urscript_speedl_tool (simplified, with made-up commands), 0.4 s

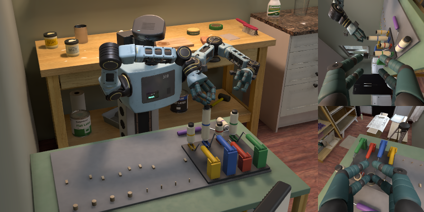R 195 715 1415, 47 67 -58, -78 0 -63, 5, tips 19 -11 129, 19 10 128, -19 9 128, -19 -9 128. L 380 773 1703, -48 1 -88, -1 100 1, 34, tips 18 26 131, 19 -25 130, -19 -25 131, -19 25 131. Base. Camera 950, -1 46 89, 100 1 0

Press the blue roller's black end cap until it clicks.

right: speedl(in_tool([0.000, 0.000, 0.000, 0.00, 0.00, 0.00]), a=5)
right: rq_move(232)
right: set_thumb([0.000, -0.013, 0.008])
right: set_index([0.000, 0.022, 0.011])
right: set_middle([0.000, 0.022, 0.012])
right: set_ring([0.000, -0.022, 0.012])
left: speedl(in_tool([0.000, 0.000, 0.000, 0.00, 0.00, 0.00]), a=5)
left: rq_move(175)
left: set_thumb([0.000, 0.000, 0.000])
left: set_index([0.000, 0.000, 0.000])
left: set_middle([0.000, 0.000, 0.000])
left: set_ring([0.000, 0.000, 0.000])
set_base([0.000, 0.000, 0.000])
